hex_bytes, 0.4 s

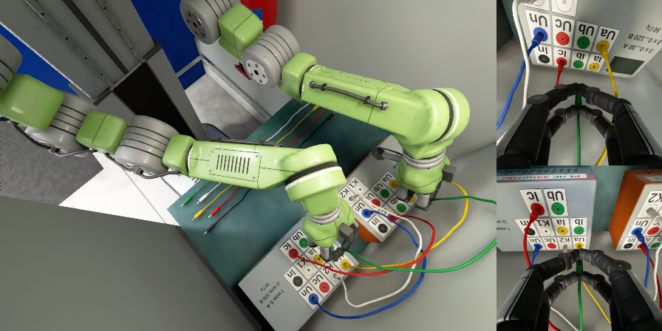R 155 542 -6, 34 86 -38, 74 0 68, 0, tips 18 -4 145, 18 5 145, -18 8 144, -18 -8 144. L 349 542 95, 42 85 -32, 61 0 79, 0, tips 18 3 145, 18 -5 146, -18 -8 146, -18 7 146. Base. Camera 746, -6 95 30, 100 6 0

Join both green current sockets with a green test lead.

9168029CC80C8247FBFFF8008008008008008008008008008008008009147ED9CE7F5802807FFF800800800800800800800800800800800800800800800
